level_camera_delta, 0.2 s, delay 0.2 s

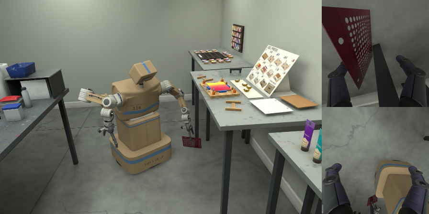R -418 874 1450, -8 99 11, -65 -14 75, 126, tips 0 -87 138, 0 87 138. L 252 1280 2124, 28 96 2, 27 -9 96, 100, tips 0 59 146, 0 -57 147. Base. Camera 1412, -2 40 92, 100 6 0

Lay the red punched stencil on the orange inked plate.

R500500500t500499500i500500500 L499498500500500500494t500502500i500507500 B500500500
